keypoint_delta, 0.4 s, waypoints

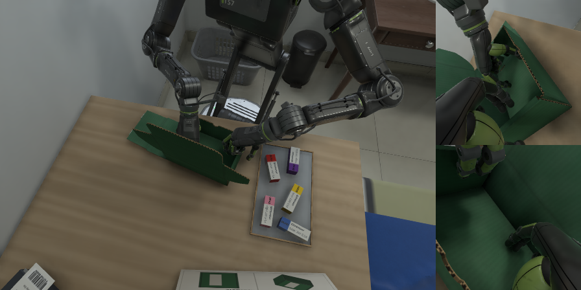R -68 781 398, 0 100 0, -3 0 -100, 71, tips 14 5 125, 23 91 126, 6 91 125, -9 41 65, -21 40 58. L 83 710 337, -13 94 -30, 93 1 -37, 50, tips 15 -14 125, 24 -79 126, 6 -79 125, -10 -40 70, -21 -39 60. Base. Camera 798, 2 89 46, 100 -2 0

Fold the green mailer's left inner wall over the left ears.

R499472501499499495500500504t501502500i500499500m500498501r500500501l500500500 L484471497519508522497503502t500504500i500496500m500496500r500500497l501500499 B500500500
